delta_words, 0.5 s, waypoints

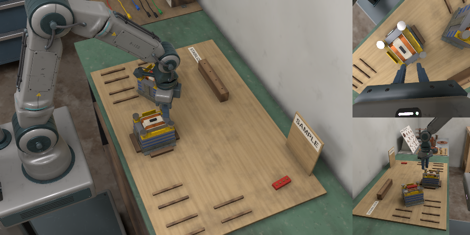R -34 995 898, 0 100 1, 18 -1 98, 29. Base. Camera 1138, 0 76 66, 100 1 0

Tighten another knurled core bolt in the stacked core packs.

R left 6 away 13 ccw 65 B500500500
